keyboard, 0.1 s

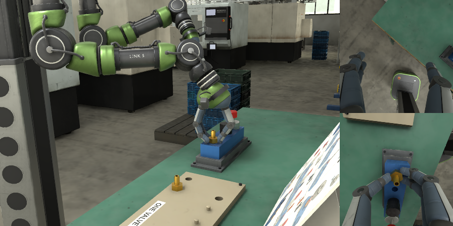R 111 318 904, -1 100 0, -94 0 34, 17, tips 0 -18 144, 12 16 146, -12 16 145. L 122 178 1344, 37 93 7, 9 4 -100, 126, tips 0 75 145, 12 -74 147, -12 -74 147. Base. Camera 397, -1 26 97, 100 3 0

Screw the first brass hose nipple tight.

R> s1 e11 x15 thumb 0 -1 0 index 0 1 1
